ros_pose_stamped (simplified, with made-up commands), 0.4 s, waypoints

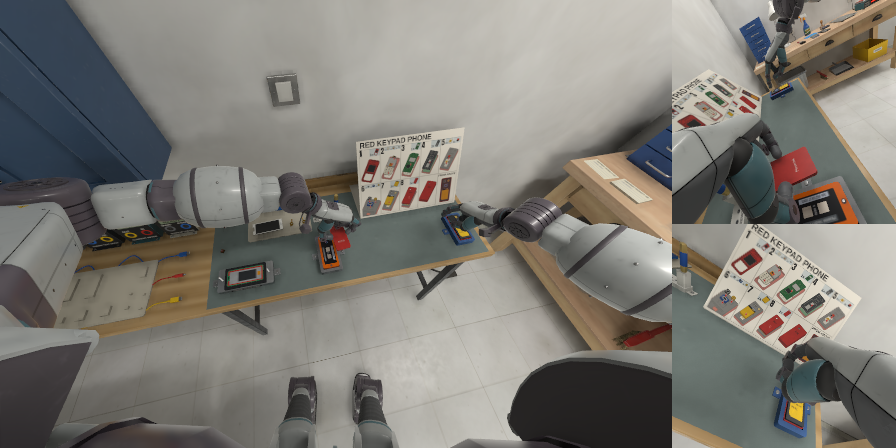R 544 -413 95, -1 0 -100, 98 18 -1, 0, tips 44 96 117, 40 136 150, 7 50 80. L 510 5 97, -8 -3 -100, -38 92 0, 25, tips 24 -26 133, 25 -90 135, 9 -54 84. Base. Head 2 56. Camera 111 2 758, 56 2 -83, 3 -100 0
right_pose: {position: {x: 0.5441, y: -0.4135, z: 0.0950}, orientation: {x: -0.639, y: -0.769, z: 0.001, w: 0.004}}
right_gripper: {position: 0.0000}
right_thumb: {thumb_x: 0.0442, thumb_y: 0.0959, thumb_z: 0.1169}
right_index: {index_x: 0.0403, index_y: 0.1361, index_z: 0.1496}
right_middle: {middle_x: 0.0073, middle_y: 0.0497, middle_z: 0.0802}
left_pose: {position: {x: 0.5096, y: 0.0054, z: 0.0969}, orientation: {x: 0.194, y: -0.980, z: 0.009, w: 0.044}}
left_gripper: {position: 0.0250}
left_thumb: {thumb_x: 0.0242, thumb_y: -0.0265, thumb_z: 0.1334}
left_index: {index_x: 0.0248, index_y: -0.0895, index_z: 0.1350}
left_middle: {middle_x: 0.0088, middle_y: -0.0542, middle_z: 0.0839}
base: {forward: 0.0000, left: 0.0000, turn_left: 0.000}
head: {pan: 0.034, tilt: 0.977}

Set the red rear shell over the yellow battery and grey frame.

right_pose: {position: {x: 0.5438, y: -0.4130, z: 0.0953}, orientation: {x: -0.639, y: -0.769, z: 0.001, w: 0.004}}
right_gripper: {position: 0.0005}
right_thumb: {thumb_x: 0.0442, thumb_y: 0.0958, thumb_z: 0.1169}
right_index: {index_x: 0.0405, index_y: 0.1352, index_z: 0.1498}
right_middle: {middle_x: 0.0073, middle_y: 0.0497, middle_z: 0.0801}
left_pose: {position: {x: 0.5093, y: 0.0059, z: 0.0970}, orientation: {x: 0.194, y: -0.980, z: 0.009, w: 0.044}}
left_gripper: {position: 0.0099}
left_thumb: {thumb_x: 0.0242, thumb_y: -0.0287, thumb_z: 0.1322}
left_index: {index_x: 0.0252, index_y: -0.0860, index_z: 0.1339}
left_middle: {middle_x: 0.0088, middle_y: -0.0542, middle_z: 0.0838}
base: {forward: 0.0192, left: -0.0635, turn_left: -0.035}
head: {pan: 0.032, tilt: 0.977}
